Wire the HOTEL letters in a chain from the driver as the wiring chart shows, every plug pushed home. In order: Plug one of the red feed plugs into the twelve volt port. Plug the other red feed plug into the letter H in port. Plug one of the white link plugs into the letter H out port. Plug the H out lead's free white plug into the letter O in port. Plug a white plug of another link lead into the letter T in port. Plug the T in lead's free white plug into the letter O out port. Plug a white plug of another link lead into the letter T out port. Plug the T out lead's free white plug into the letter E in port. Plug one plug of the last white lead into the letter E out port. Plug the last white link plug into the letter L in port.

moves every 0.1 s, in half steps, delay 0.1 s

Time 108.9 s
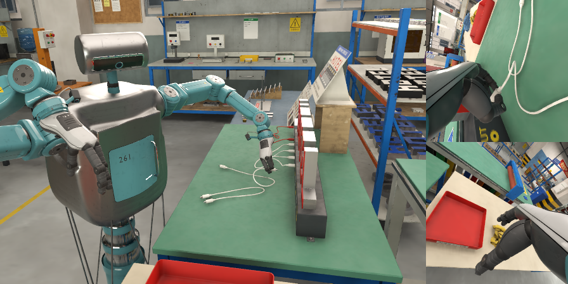C520 R435576410500600500581500442096t515488623i521606624m504606625e352562415 L559653574536593492525499597002t517465606i519441607m506455562e499577640

B499511500
hold
hold
hold
hold
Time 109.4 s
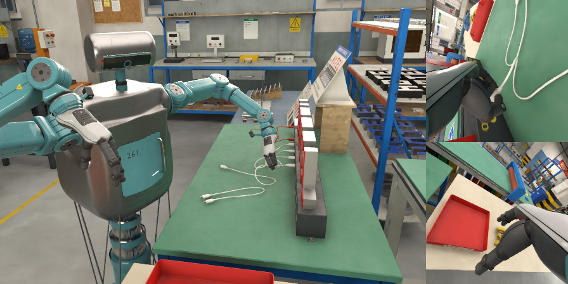C520 R438576416500600500581500442096t515488623i521606624m504606625e355562422 L562653579537593492525499597002t517465606i519441607m506455562e503577646

hold
hold
L512508497
L526518496
L541528494
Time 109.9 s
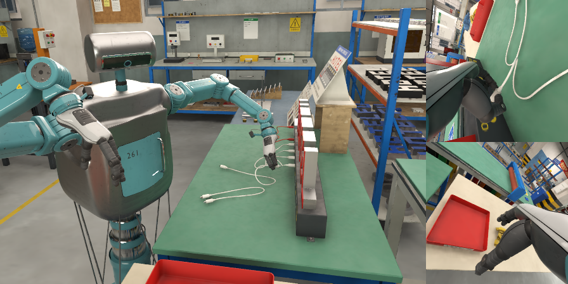C520 R438576416500600500581500442096t515488623i521606624m504606625e355562422 L563654580537593492525499597002t517465606i519441607m506455562e504578646

L549532490498498500500
L545526492
L533518495500498500500
L516508497
hold
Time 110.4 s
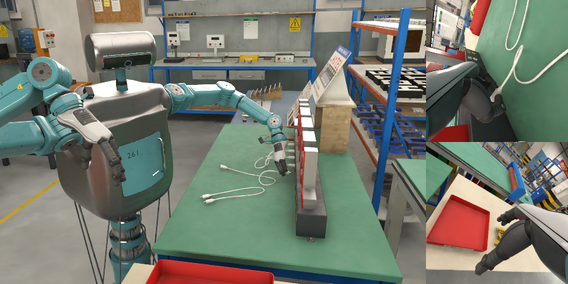C520 R439576416500600500581500442096t515488623i521606624m504606625e355562422 L574660578536593491524500597002t517465606i519441607m506455562e510585639

hold
L500500500
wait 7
L498500500
hold
hold
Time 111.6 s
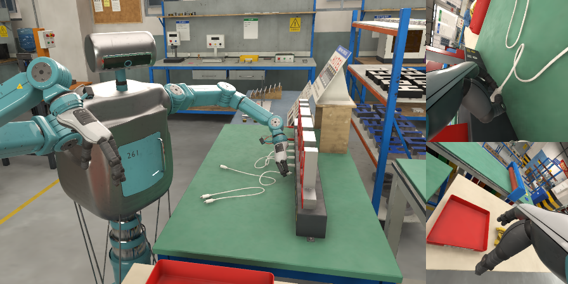C520 R439576416500600500581500442096t515488623i521606624m504606625e355562422 L574660578536593491524500597002t517465606i519441607m506455562e511586639

hold
L504500498500496504500
L506500499501492508500
L510498497501494506500
L512498499
L512500497
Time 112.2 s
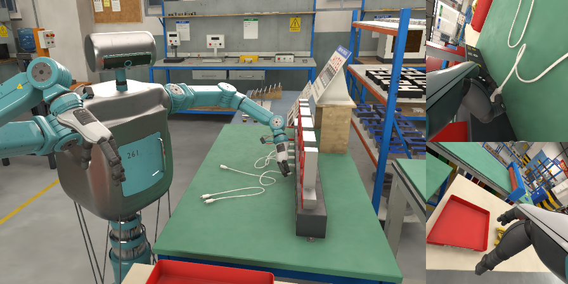C520 R439576416500600500581500442096t515488623i521606624m504606625e355562422 L575660577533594493520500598002t517465606i519441607m506455562e512586638

L510502497
L510500499
L510498499
L508500499500498500500t502490495i501511493
L506500499t503488494i502512492
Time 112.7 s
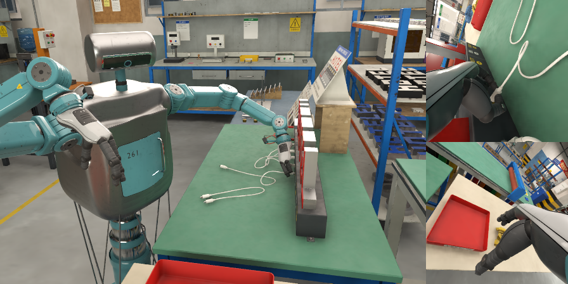C520 R438576416500600500581500442096t515488623i521606624m504606625e355562422 L577660577533594493520500598002t517465606i519441607m506455562e513588636

Lt502486493i503514491
Lt502484492i503516489
Lt502482491i503517488
Lt502482490i502518487
Li503518487
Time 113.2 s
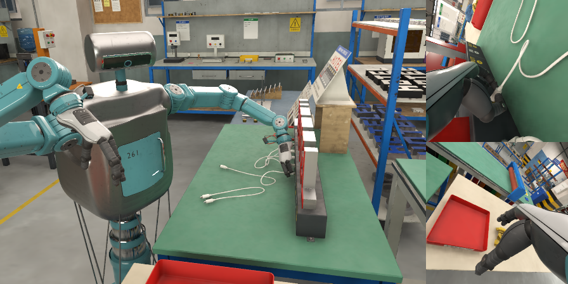C520 R438576416500600500581500442096t515488623i521606624m504606625e355562422 L578661577533594494520500598001t518464606i520441607m506455562e513588636

L506498503
L508498501
L512498501
L514498501
L516496501
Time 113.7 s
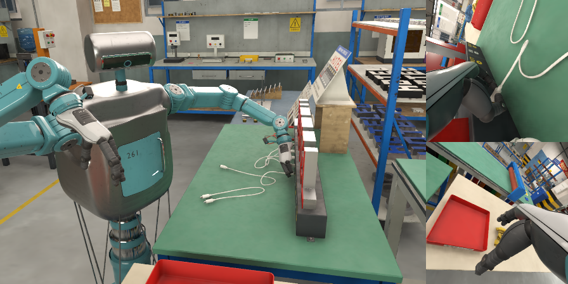C520 R438576416500600500581500442096t515488623i521606624m504606625e355562422 L578661577532594494520500598001t518464605i518441607m506455562e513588635

L518496502
L520496500
L522496500
L524496500
hold
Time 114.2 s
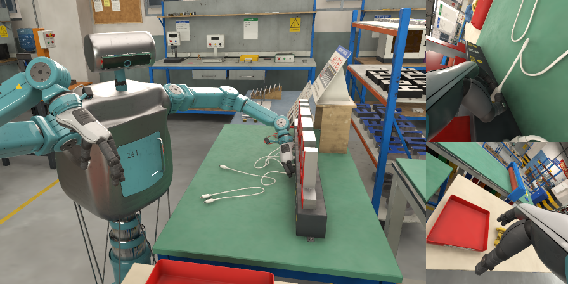C520 R438576416500600500581500442096t515488623i521606624m504606625e355562422 L579661576532594494520500598000t519463605i518441607m506455562e514589634

L518494502t501482489i504517489
hold
hold
L510498501498498498500t500491495i502510495
L504500500t499500500i500501500
L502500498t500501500i500499500
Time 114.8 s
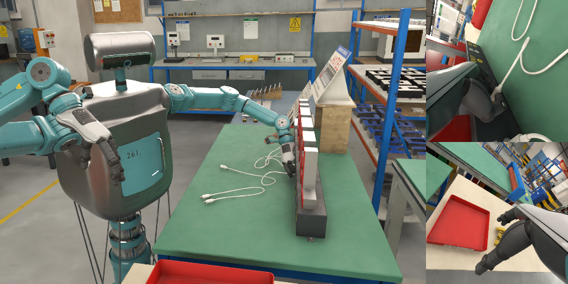C520 R438576416500600500581500442096t515488623i521606624m504606625e355562422 L580661576533594493520500598000t520463605i518441607m506455562e514589634

Lt500502501
Lt500502502i500498500
Lt500503501i500498500
L500500500t499504500i499496500
hold
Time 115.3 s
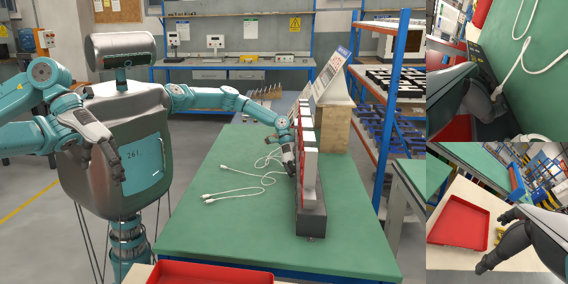C520 R439576416500600500581500442096t515488623i521606624m504606625e355562422 L580661576533594493520500598006t520467607i518439607m506455562e514589634

Lt500501499i500498500
L494494503500496500500
L483484509500490500500
L470476515500476498500t499500500m500501504
L464476523500460498500t499501500i500499500m500502507
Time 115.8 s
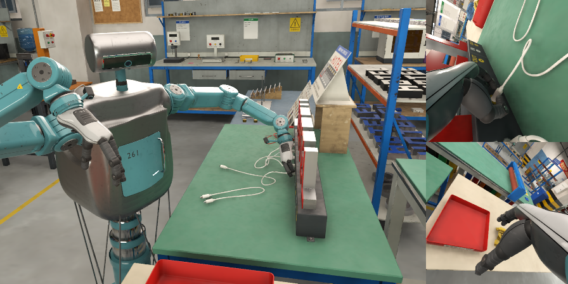C520 R439576416500600500581500442096t515488623i521606624m504606625e355562422 L579659577533594494516500599009t519469605i518436607m506455562e513587636

L462480525500452498500t498502501m500501508
L464486525500452496500t499502501m500501507
L466488521500456496500m500500505
L468490521500458498500
L470492521500460498500
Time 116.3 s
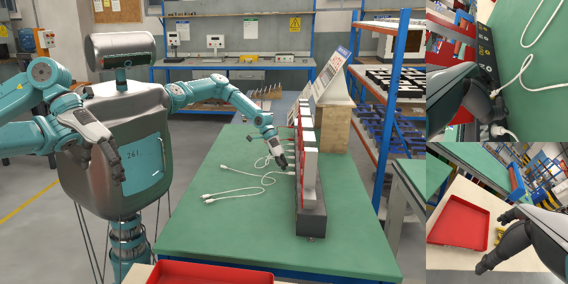C520 R439576416500600500581500442096t515488623i521606624m504606625e355562422 L569655584536593509478499598011t518471606i518435607m506457572e502577647

L470494523500458498500m500500501
L467494527500452498500e472492520
L465494531502446496500
L463494531502444496500
L461496533502442496500
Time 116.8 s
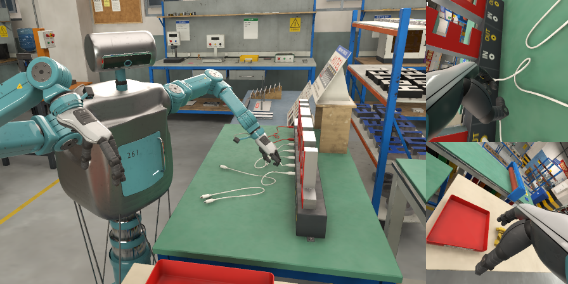C520 R439576416500600500581500442096t515488623i521606624m504606625e355562422 L560653591531592523441499581011t518472606i518435607m506457574e496573651

L463494533502442496500
L463494535504444496500
L461498535504444498500
L461500533504444498500
L461500533504444500500
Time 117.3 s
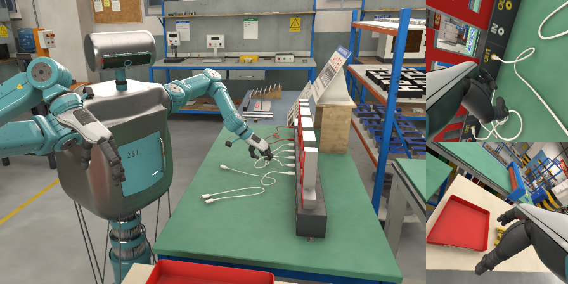C520 R439576416500600500581500442096t515488623i521606624m504606625e355562422 L550651600518591538409500541011t518472606i518435607m506457574e494573652

L461500533504444500500
L461500535506444501500
L461502535506444503500
L463502535506444503500
L463502535506444503500
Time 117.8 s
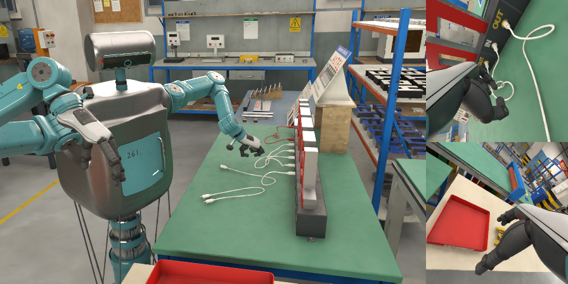C520 R439576416500600500581500442096t515488623i521606624m504606625e355562422 L539651610497589545400501492011t518472606i518435607m506457574e498576650

L463502535506444503500
L463504535504442502500
L461504533504444504500
L463502533504446504500
L467502531504450504500
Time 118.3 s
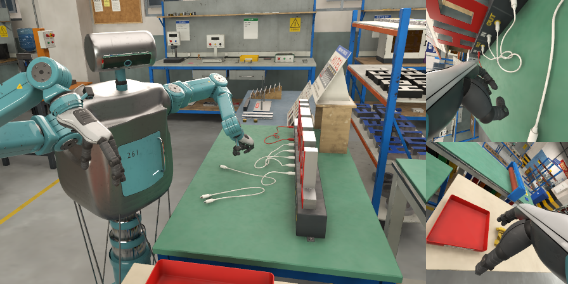C520 R439576416500600500581500442096t515488623i521606624m504606625e355562422 L528652618473587541417500444011t518472606i518435607m506457574e501577648

L469502531504456502500
L469502527502470502500
L474502524500482502500
L485502515e487500511
hold
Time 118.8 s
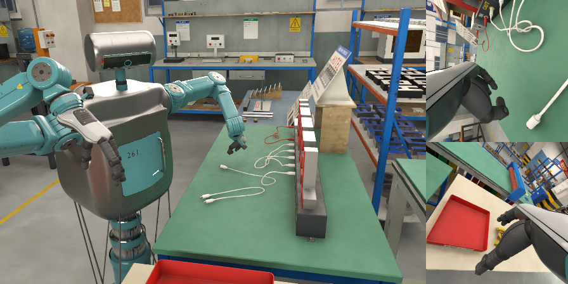C520 R439576416500600500581500442096t515488623i521606624m504606625e355562422 L519652625459586531440500420011t518472606i518435607m506457574e499576650

L500500500
hold
hold
B499494500
B498481500
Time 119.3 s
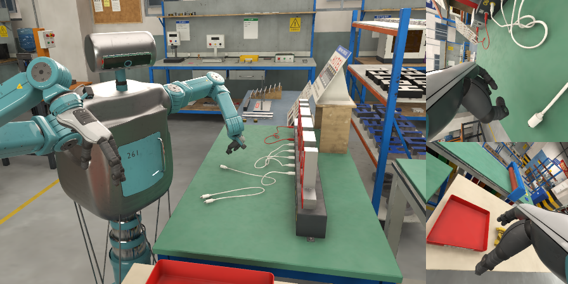C520 R439576416500600500581500442096t515488623i521606624m504606625e355562422 L518652626459586530440500420011t518472606i518435607m506457574e498576650

B496469501
B495464501
B495470500
B498484500
hold
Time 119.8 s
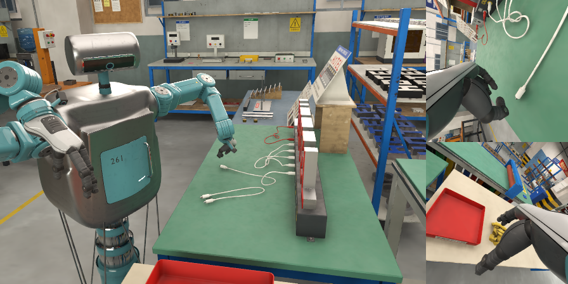C520 R427576404500600500581500442096t515488623i521606624m504606625e345562411 L507652615459586530440500420011t518472606i518435607m506457574e487576640

hold
hold
hold
hold
hold
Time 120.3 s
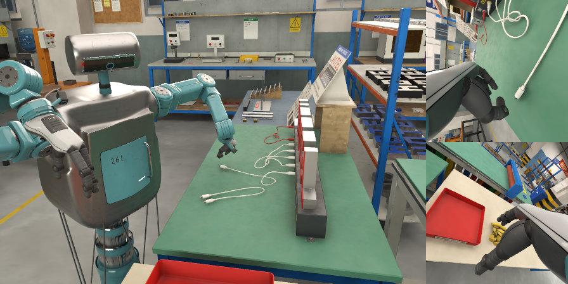C520 R428576405500600500581500442096t515488623i521606624m504606625e345562411 L507652615459586530440500420011t518472606i518435607m506457574e487576639

L500516500
L500532500
L500542500
L502544500
L502542500
